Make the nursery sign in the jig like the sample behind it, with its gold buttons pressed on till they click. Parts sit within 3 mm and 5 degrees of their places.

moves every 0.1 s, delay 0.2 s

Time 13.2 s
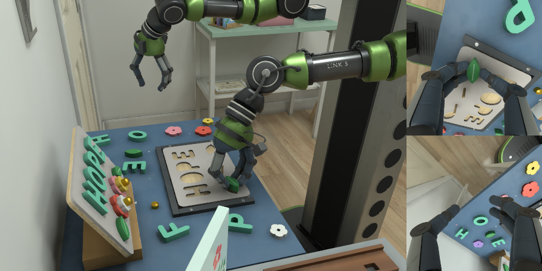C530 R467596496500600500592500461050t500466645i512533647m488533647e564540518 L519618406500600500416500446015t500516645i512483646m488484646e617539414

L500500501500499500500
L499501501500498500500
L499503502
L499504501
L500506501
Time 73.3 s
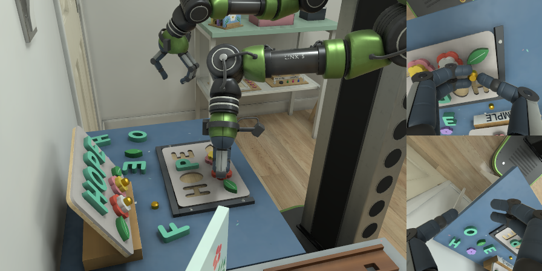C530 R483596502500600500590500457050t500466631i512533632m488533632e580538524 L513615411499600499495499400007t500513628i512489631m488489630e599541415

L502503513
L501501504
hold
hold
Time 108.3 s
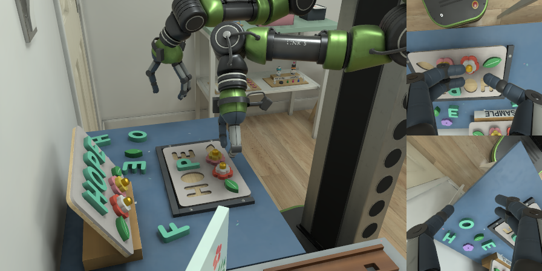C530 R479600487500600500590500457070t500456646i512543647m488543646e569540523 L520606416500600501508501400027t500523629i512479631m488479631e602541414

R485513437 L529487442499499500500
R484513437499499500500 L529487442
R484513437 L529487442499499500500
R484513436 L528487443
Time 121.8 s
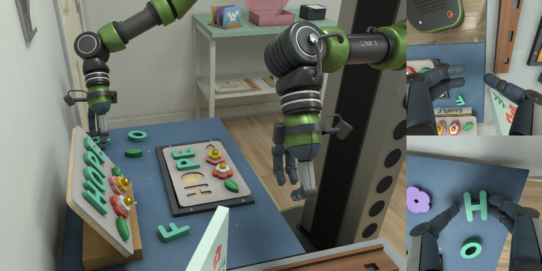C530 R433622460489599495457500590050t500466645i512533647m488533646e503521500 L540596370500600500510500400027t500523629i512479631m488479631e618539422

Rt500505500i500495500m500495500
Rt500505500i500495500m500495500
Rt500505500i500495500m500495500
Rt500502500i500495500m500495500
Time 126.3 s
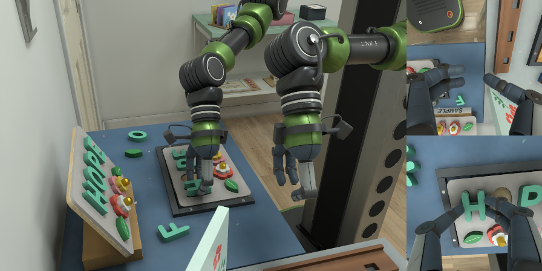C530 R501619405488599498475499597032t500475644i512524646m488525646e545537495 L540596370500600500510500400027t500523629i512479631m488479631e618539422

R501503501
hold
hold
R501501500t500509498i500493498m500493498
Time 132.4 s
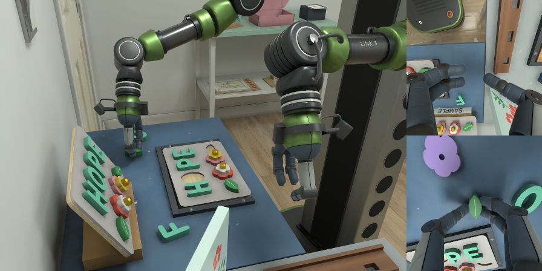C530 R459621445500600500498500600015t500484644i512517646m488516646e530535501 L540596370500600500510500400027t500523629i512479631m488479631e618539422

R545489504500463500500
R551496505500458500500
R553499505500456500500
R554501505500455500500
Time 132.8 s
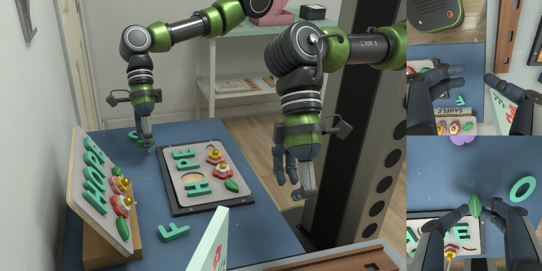C530 R469614445499600500468500595015t500484644i512517646m488516646e536537504 L541596370500600500510500400027t500523629i512479631m488479631e618539422

R554501505500455499500
R554501505501455499500
R554501505501455499500
R553501505500455499500
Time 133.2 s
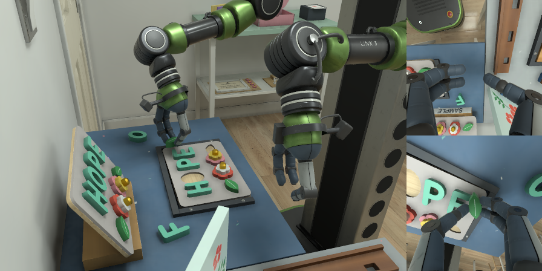C530 R487614447499600500426500567015t500484644i512517646m488516646e543539506 L540596370500600500510500400027t500523629i512479631m488479631e618539422

R549504505500459499500
R539508504500467499500
R528510504500477499500
hold
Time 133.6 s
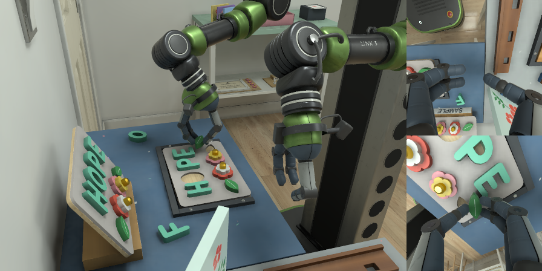C530 R504615448499600500403499524015t500484644i512517646m488516646e549540508 L541596370500600500510500400027t500523629i512479631m488479631e618539422

hold
hold
hold
hold
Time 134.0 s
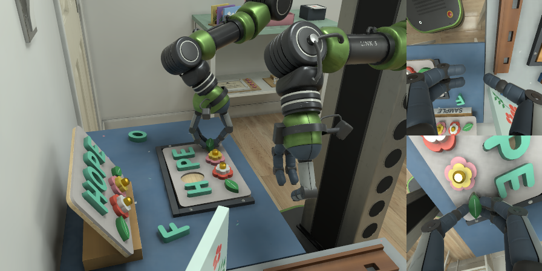C530 R509618448500600500400500509015t500484644i512517646m488516646e551540509 L540596370500600500510500400027t500523629i512479631m488479631e618539422

R501500501500499500500
R501501501
R501503501
R501504501
R501506501
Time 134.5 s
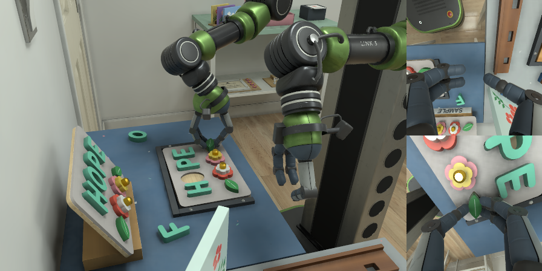C530 R509618449500600500400500508015t500484644i512517646m488516646e551540509 L540596370500600500510500400027t500523629i512479631m488479631e618539422

R501506501
hold
hold
hold
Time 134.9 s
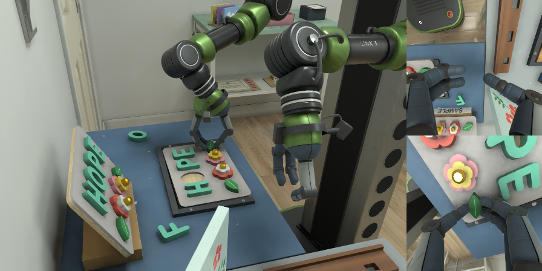C530 R509620449500600500400500508015t500484644i512517646m488516646e550540509 L540596370500600500510500400027t500523629i512479631m488479631e618539422

Rt500508498i500493498m500493498
R501500501t500503499i500497499m500498499
Rt500499500i500501500m500501500
R501499501t500498500i500502500m500502500
R501498500t500497500i500503500m500503500
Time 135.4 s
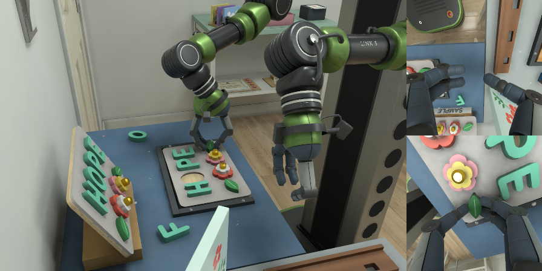C530 R509620449500600500400500508016t500483645i512517646m488516646e550540509 L540596370500600500510500400027t500523629i512479631m488479631e618539422

R501495500i500503500
R501486500
R501480501t500498500m500502500
R501482501
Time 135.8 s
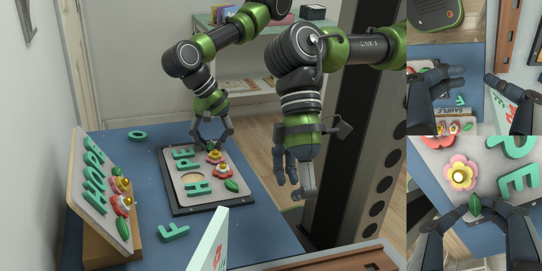C530 R509619449500600500400500508022t500480645i512520646m488519646e550540509 L540596370500600500510500400027t500523629i512479631m488479631e618539422

Rt500498500m500502500
R500496501
Rt500499501
Ri500501501
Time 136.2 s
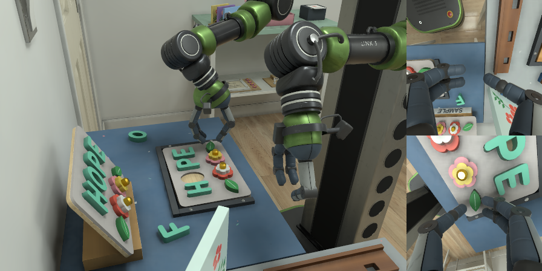C530 R509614449500600500400500508025t500478645i512521646m488521646e551540510 L541596370500600500510500400027t500523629i512479631m488479631e618539422

hold
R494499503499501501500t500491500i500509500m500509500
R481499508497503503500t500483500i500517500m500518501
R466499513495505505500t500483500i500517500
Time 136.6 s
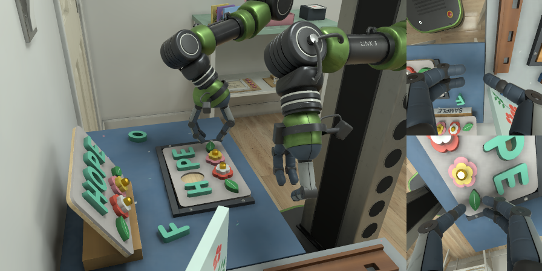C530 R508614449500600500400500509031t500475646i512524647m488523646e551540510 L540596370500600500510500400027t500523629i512479631m488479631e618539422

R453499518495507506500m500511500
R445498521495508506500
R441498522497509505500
R439498522499509503500
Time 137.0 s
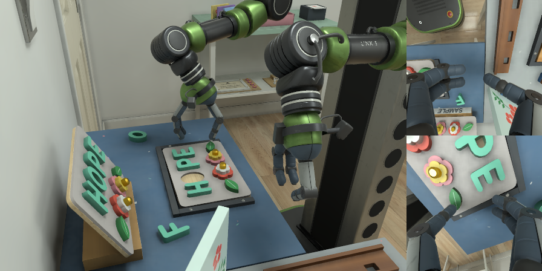C530 R498614453495600495401496514062t500459646i512539647m488539647e550540510 L541596370500600500510500400027t500523629i512479631m488479631e618539422

R439498522500509501500
R439498522502509500500
R440498522503509498500
R447501519504508496500
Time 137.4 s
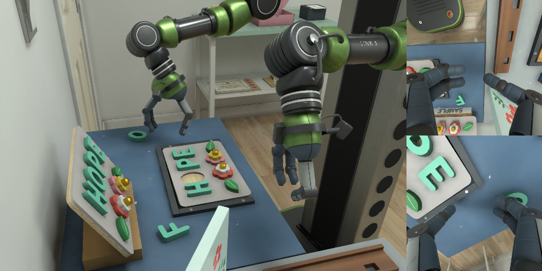C530 R477613460492599494403494524064t500459646i512540647m488540647e542539507 L540596370500600500510500400027t500523629i512479631m488479631e618539422

R459505514504506494500
R474507509504504494500
R487505505
R495502502502501498500
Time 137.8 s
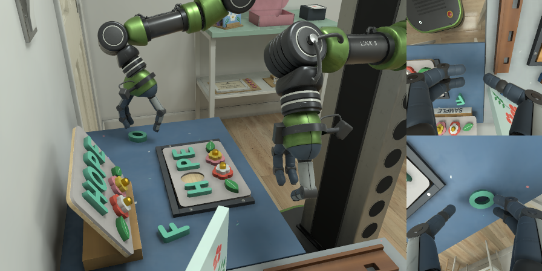C530 R461614466497600498405498532064t500459646i512540647m488540647e525534503 L540596370500600500510500400027t500523629i512479631m488479631e618539422

R500500501
hold
hold
R500506500
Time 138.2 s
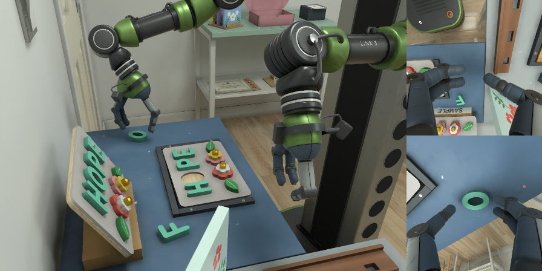C530 R459615467500600500406500534064t500459646i512540647m488540647e519531501 L540596370500600500510500400027t500523629i512479631m488479631e618539422

R500513500500501500500
R500518501
R500517501
R501511501
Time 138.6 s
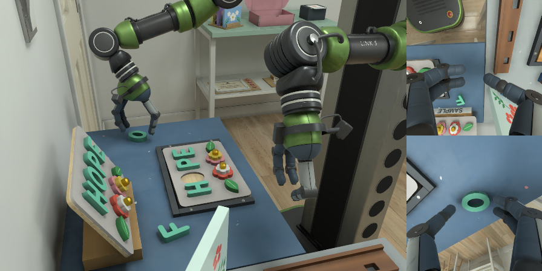C530 R459618467500600500406500534064t500459646i512540647m488540647e518530501 L540596370500600500510500400027t500523629i512479631m488479631e618539422

hold
hold
hold
Rt500504500i500496500m500496500
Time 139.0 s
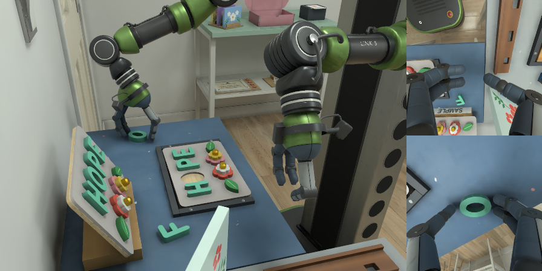C530 R458622467500600500406500534064t500459646i512540647m488540647e515529500 L540596370500600500510500400027t500523629i512479631m488479631e618539422

Rt500505500i500495500m500495500
Rt500505500i500495500m500495500
Rt500505500i500495500m500495500
Rt500505500i500495500m500495500
Rt500505500i500495500m500495500
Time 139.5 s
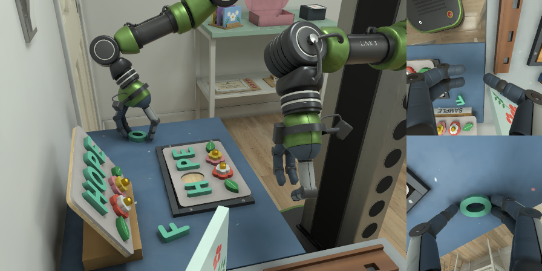C530 R459622467500600500406500534055t500463646i512536647m488536647e515529500 L540596370500600500510500400027t500523629i512479631m488479631e618539422

Rt500506500i500494500m500495500
Rt500503499i500498499m500499499
Rt500508498i500495499m500495499
Rt500513497i500491498m500491498
R501498499t500514496i500489497m500489498
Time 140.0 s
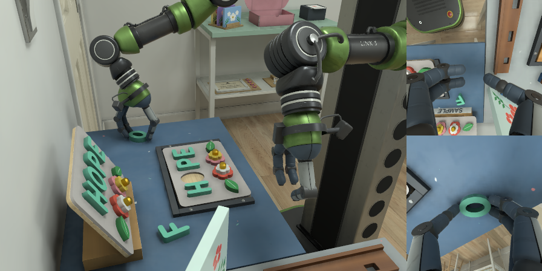C530 R459622467500600500406500534048t500467646i512532647m488532647e515529500 L540596370500600500510500400027t500523629i512479631m488479631e618539422

R506489494500498500500i500488498m500488498
R512480486500495500500t500513497
R524479472499490501500i500488498
R534484459499485501500
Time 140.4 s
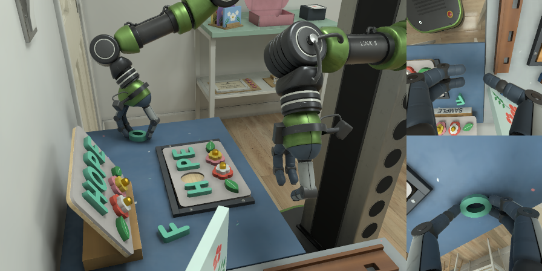C530 R459620466500600500406500534046t500469645i512532647m488532646e516529500 L540596370500600500510500400027t500523629i512479631m488479631e618539422

R542490451498482502500
R545493448498481503500
R545493447497481503500
R546494447497481503500
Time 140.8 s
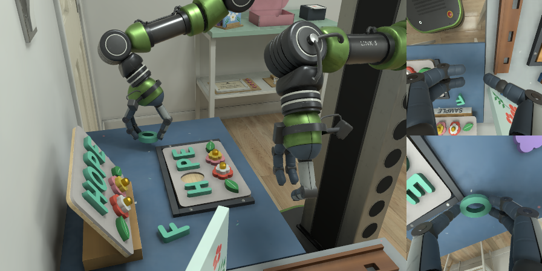C530 R469615453498600499402499518046t500469645i512532647m488532646e524532498 L541596370500600500510500400027t500523629i512479631m488479631e618539422

R545493447497481502500
R545494447498481501500
R544495447500481499500
R542498449503482498500
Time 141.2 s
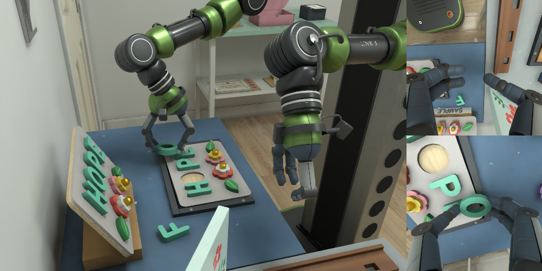C530 R484613435495600496400495496046t500469645i512532647m488532646e530534493 L540596370500600500510500400027t500523629i512479631m488479631e618539422

R532508460504486497500
R522517474504491497500
R511516488
R505509496501498498500
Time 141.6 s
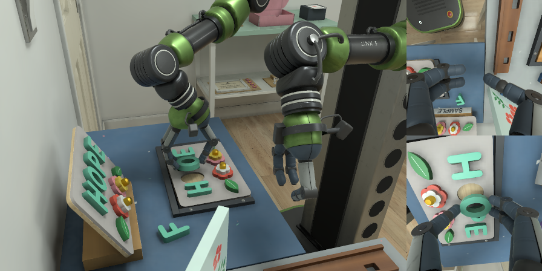C530 R496614419498600499403498477046t500469645i512532647m488532646e531530482 L541596370500600500510500400027t500523629i512479631m488479631e618539422

hold
hold
hold
hold
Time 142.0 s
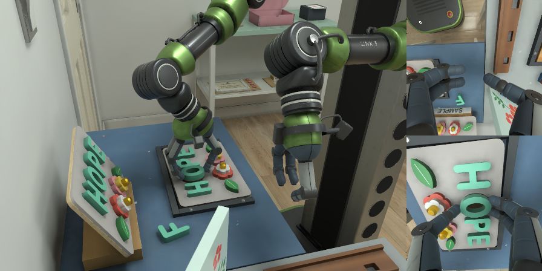C530 R498617417500600500403500475046t500469645i512532647m488532646e528526476 L540596370500600500510500400027t500523629i512479631m488479631e618539422

R500500501500501500500
R500501501500502500500
R500503501
R500504501
R500505501
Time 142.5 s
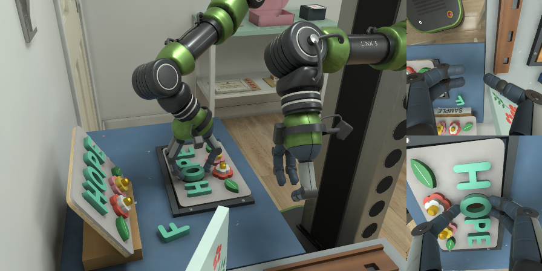C530 R498617417500600500403500475046t500469645i512532647m488532646e528526476 L541596370500600500510500400027t500523629i512479631m488479631e618539422

R500505501
R501504502
R501502501
hold
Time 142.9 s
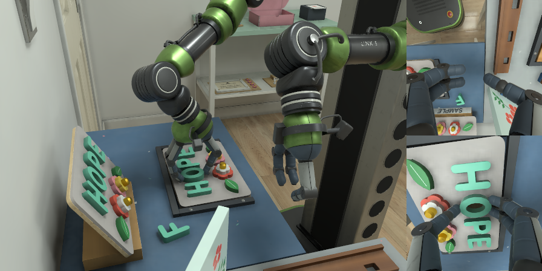C530 R498619417500600500403500476046t500469645i512532647m488532646e527525475 L540596370500600500510500400027t500523629i512479631m488479631e618539422

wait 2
R501500501t500506499i500494499m500494499
Rt500501500i500500501m500499500
Rt500499500i500502500m500502500
R501499501t500498500i500503500m500503500
R501497501t500496500i500504500m500504500
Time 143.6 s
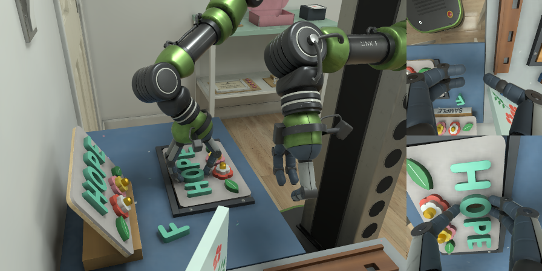C530 R498619417500600500403500476048t500468645i512533647m488533647e527525475 L540596370500600500510500400027t500523629i512479631m488479631e618539422

R501494501t500495500i500505500m500505500
R502483503498500501500m500503500
R504472506495500503500t500497500i500502500
R508467514490500506500
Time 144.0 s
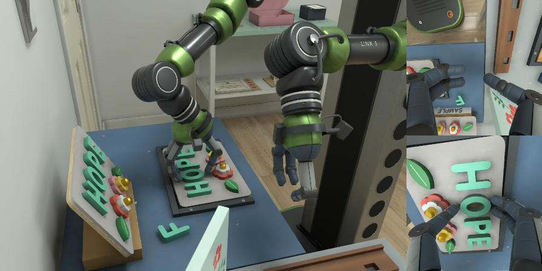C530 R498618417500600500403500476057t500463645i512537647m488537647e527526475 L540596369500600500510500400027t500523629i512479631m488479631e618539422

R513467522485500509500
R518468531482500511500
R523466538482500511500
R526463543483500511500
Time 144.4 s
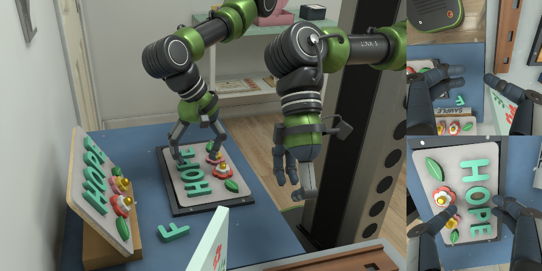C530 R500609421493599489403491477059t500461645i512538647m488538647e536534488 L541596369500600500510500400027t500523629i512479631m488479631e618539422

R528461546485500509500
R527462545487500508500
R523467539490500506500
R518474530492500504500
